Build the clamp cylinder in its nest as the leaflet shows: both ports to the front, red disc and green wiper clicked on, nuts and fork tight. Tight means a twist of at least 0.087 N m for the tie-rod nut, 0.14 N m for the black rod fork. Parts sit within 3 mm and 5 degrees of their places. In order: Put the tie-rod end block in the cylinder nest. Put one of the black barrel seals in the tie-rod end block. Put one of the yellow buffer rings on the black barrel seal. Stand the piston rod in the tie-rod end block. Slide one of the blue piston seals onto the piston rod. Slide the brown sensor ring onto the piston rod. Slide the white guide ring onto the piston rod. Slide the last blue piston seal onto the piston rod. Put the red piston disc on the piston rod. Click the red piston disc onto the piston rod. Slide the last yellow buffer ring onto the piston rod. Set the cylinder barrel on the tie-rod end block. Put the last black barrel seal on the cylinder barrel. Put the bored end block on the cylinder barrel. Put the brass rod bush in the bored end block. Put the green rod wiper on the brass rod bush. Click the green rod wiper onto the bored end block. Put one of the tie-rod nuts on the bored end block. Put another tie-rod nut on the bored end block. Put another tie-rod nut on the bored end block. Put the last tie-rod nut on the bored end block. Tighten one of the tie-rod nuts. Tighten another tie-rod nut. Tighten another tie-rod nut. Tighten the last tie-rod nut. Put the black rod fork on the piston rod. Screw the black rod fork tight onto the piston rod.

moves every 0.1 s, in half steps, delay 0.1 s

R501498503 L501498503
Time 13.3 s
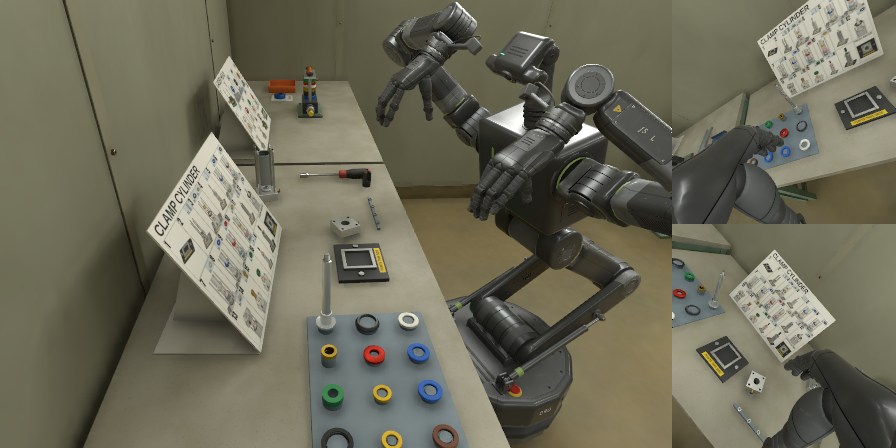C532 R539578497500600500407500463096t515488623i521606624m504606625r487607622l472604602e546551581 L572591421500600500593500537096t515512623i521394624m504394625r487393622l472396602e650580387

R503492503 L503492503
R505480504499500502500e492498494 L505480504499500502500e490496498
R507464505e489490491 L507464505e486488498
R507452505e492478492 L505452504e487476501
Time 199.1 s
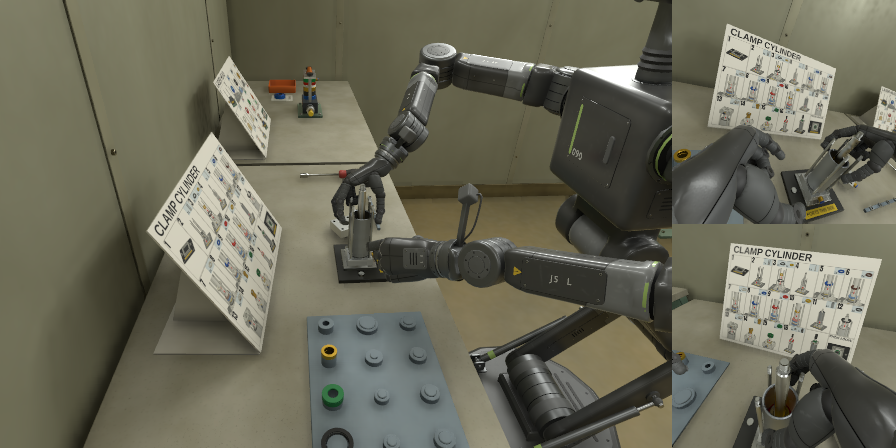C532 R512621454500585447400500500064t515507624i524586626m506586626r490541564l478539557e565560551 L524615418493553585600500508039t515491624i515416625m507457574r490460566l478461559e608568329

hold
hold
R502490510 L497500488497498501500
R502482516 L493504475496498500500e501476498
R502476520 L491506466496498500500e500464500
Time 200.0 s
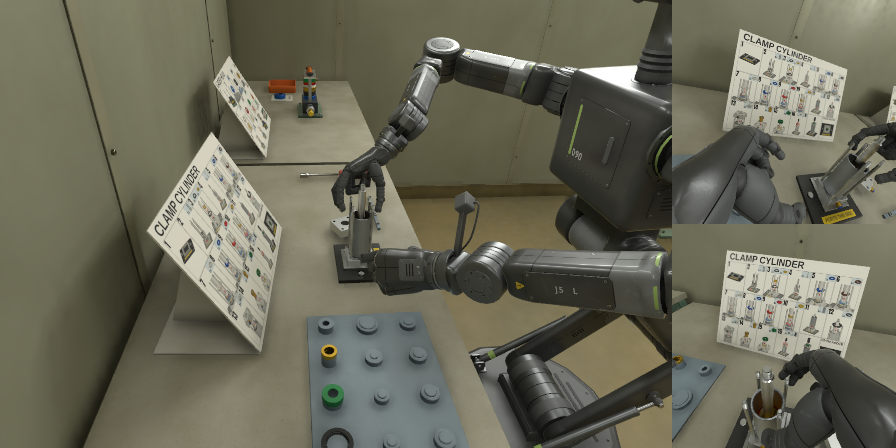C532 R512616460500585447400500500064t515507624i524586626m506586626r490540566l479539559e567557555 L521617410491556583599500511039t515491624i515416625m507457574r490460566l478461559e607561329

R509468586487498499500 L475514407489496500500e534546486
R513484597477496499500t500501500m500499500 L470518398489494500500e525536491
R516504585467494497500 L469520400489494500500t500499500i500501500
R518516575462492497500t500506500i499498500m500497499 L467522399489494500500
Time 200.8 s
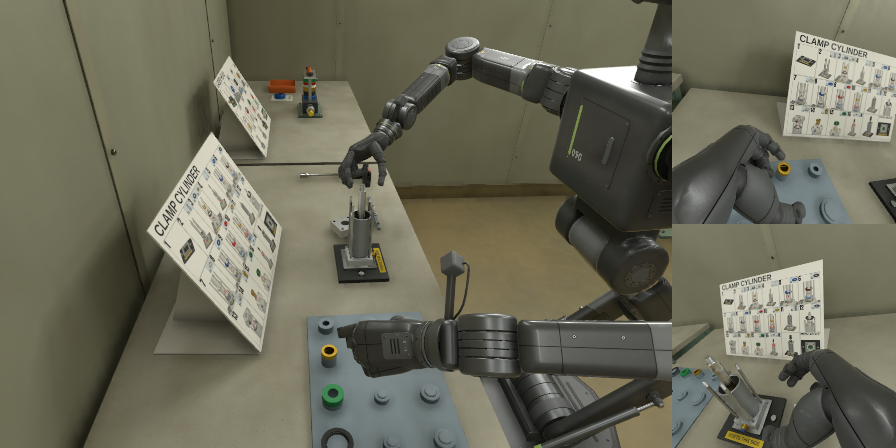C532 R516614486506561421400501493058t515511624i523584626m506583626r490540566l479539559e589560579 L510625373487566574598499517038t515490624i515417625m507457574r490460566l478461559e616577326

R509508530483496499500m500501500 L486510451494496499500
R509504524489496500500t500499500 L482512436492496499500
L474516413491494501500e476508511
R502496501497500501500 L469520400489494500500
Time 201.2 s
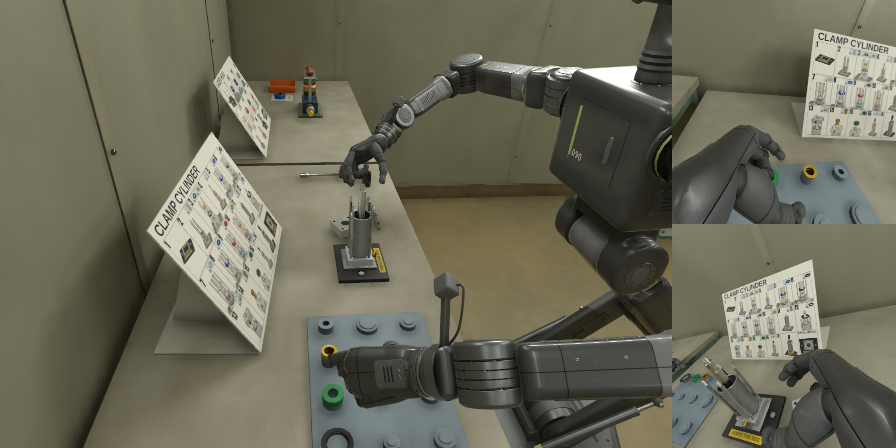C532 R517615492507553416400500492060t515509625i523584626m506584625r490540566l479539559e596571583 L507628360486569571598499520038t515490624i515417625m507457574r490460566l478461559e614579327

L468522397489494500500
L476538418490494498500
L483552443
R504498502 L491542470496498500500
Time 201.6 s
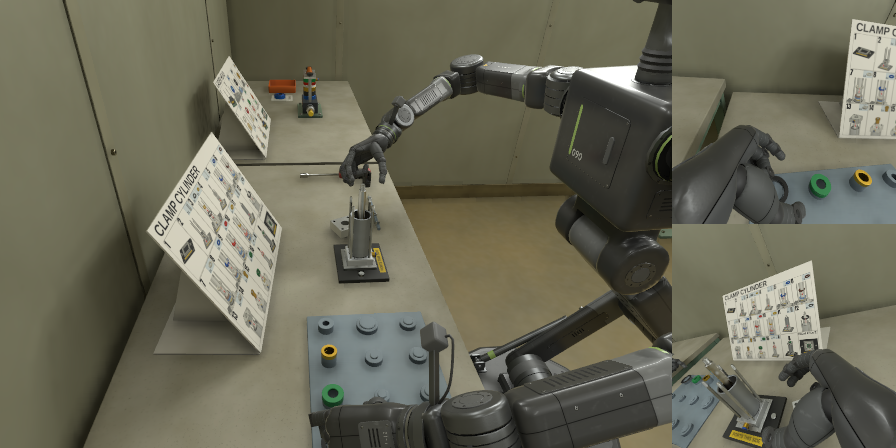C532 R517615491507553415400500492060t515509625i523584626m506584625r490540566l479539559e596572583 L501635342484574566597500523038t515490624i515417625m507457574r490460566l478461559e607582332

L498520488
L501500498
hold
hold
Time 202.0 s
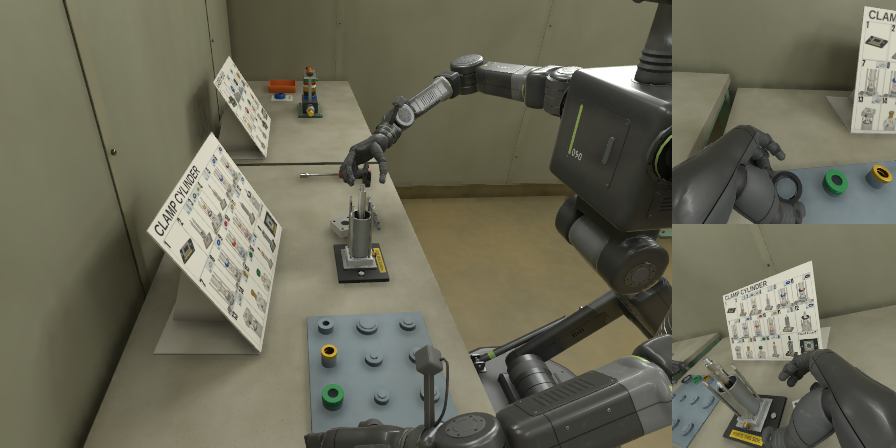C532 R517615491507553415400500492060t515509625i523584626m506584625r490540566l479539559e596572583 L500639339484574565597500524038t515490624i515417625m507457574r490460566l478461559e603586335

L501514503
L501528503501498498500
L501532503
L500522500
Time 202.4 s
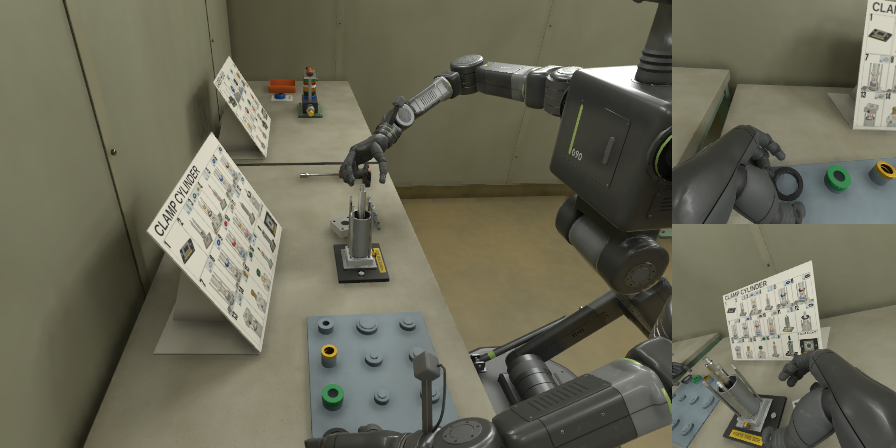C532 R517615491507553415400500492060t515509625i523584626m506584625r490540566l479539559e596572583 L500643339484574565597499525038t515490624i515417625m507457574r490460566l478461559e602587336

L502512501
hold
hold
Lt500498500i500503500
Lt500496500i500505500
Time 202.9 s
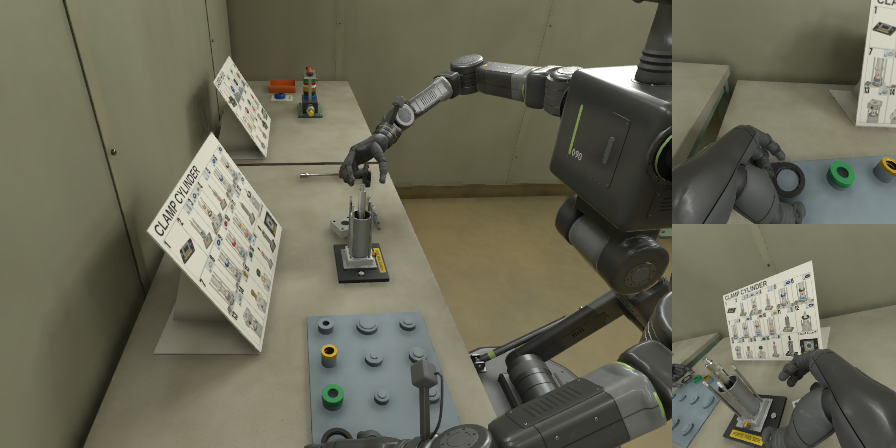C532 R517615491507553415400500492060t515509625i523584626m506584625r490540566l479539559e596572583 L500646339484574565597499525038t515490624i515417625m507457574r490460566l478461559e601589337

Lt500496500i500505500
Lt500496500i500505500
Lt500496500
Lt500496500
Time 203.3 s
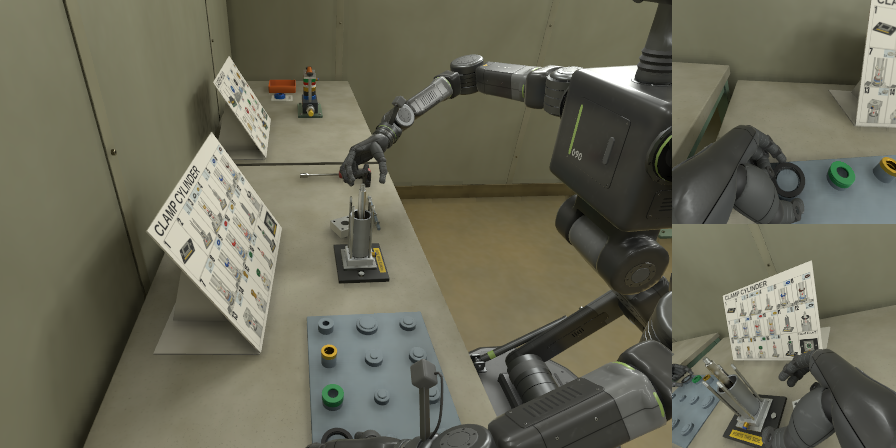C532 R517615491507553415400500492060t515509625i523584626m506584625r490540566l479539559e596572583 L500646339484574565597499525031t515485624i515423625m507457574r490460566l478461559e601589337

Lt500499500i500502500
Li500502500m500500499r500500499l501500499
L502496501
L502490501t500499500i500502500
L502480501
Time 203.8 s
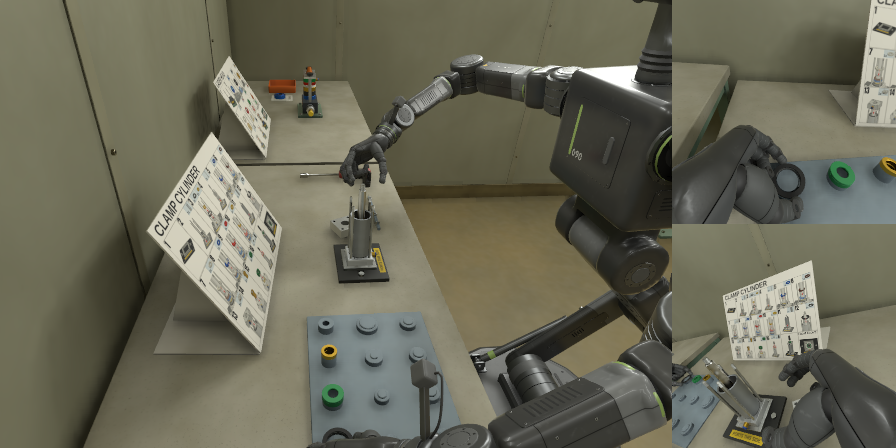C532 R517615491507553415400500492060t515509625i523584626m506584625r490540566l479539559e596572583 L500646339484574565597499525028t515484624i515425625m507457573r490460565l479461559e601589337

L502468501i500501500
L502462501t500498500i500502500r500499499
L502472501
L502486501
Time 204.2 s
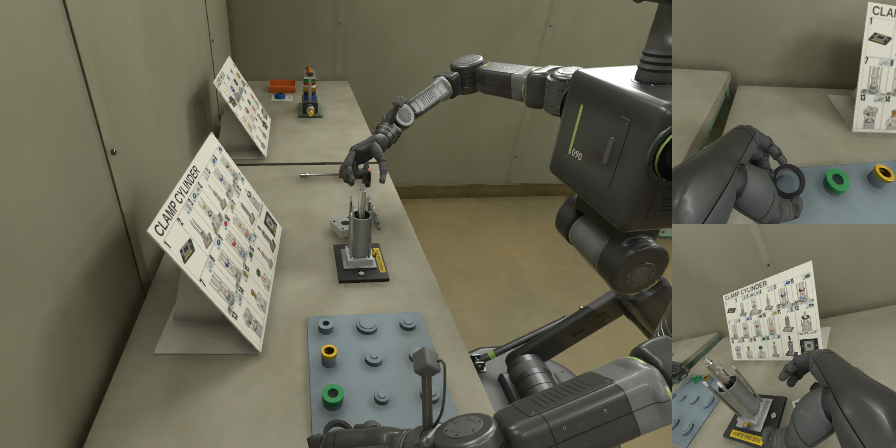C532 R517615491507553415400500492060t515509625i523584626m506584625r490540566l479539559e596572583 L500640339484574565597499525027t515483624i515426626m507457573r490460565l479461558e603587335

hold
hold
Lr500500501
L503486523i500501500e509484489
L508468562e526468474
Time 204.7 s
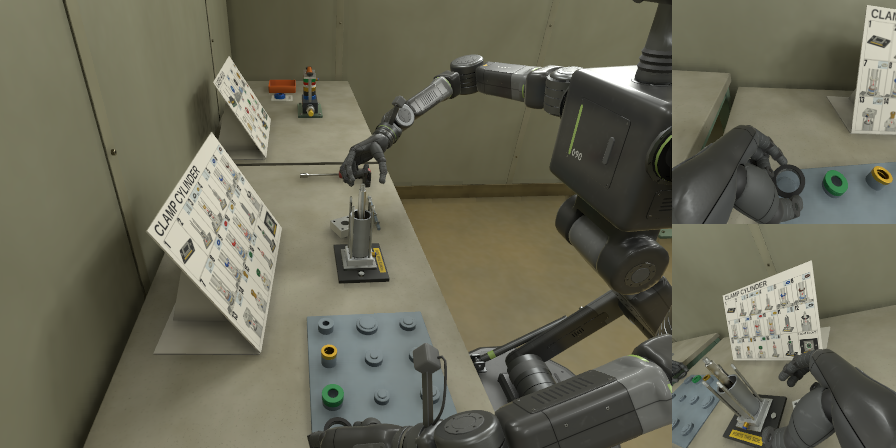C532 R517615491507553415400500492060t515509625i523584626m506584625r490540566l479539559e596572583 L500639339484574565597499525026t515483624i515427626m507457573r490459564l479461558e603586335

L515454593t500499500e533458468
L516450605e525456476
L515448607i500502500
L514450606t500498500
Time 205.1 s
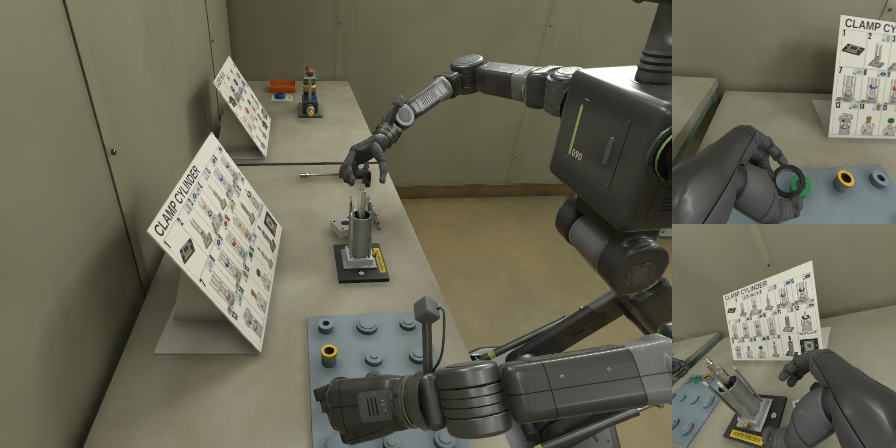C532 R517615491507553415400500492060t515509625i523584626m506584625r490540566l479539559e596572583 L501632355484575565597499525026t515482624i515427626m507457573r490459565l479461558e609578330

L514450604500502500500
L514450604
L514448604e482446507
L514448606i500502500
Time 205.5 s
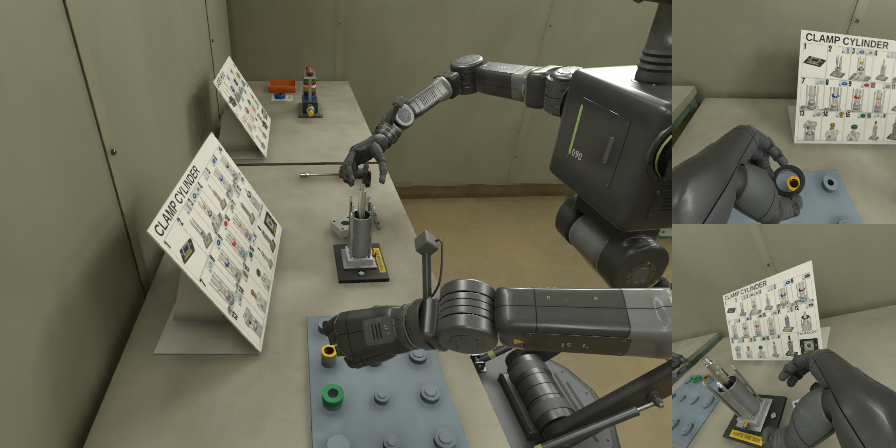C532 R517615491507553415400500492060t515509625i523584626m506584625r490540566l479539559e596572583 L504622376484575564597500524024t515481625i515428626m507457573r490459565l479461558e609569329

L514448604
L514450606t500498500
L514452604
L514450604
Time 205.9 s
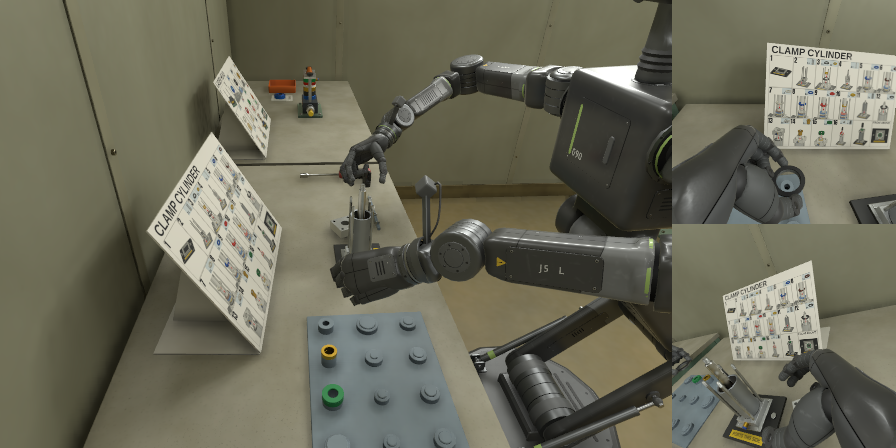C532 R517615491507553415400500492060t515509625i523584626m506584625r490540566l479539559e596572583 L506613397484575565597500524023t515481625i515429626m507457573r490459565l479461558e603561332

L515452602e461482529
L515450607e453480539
L515454608e451482542
L514460606t500498500i500502500e448484550
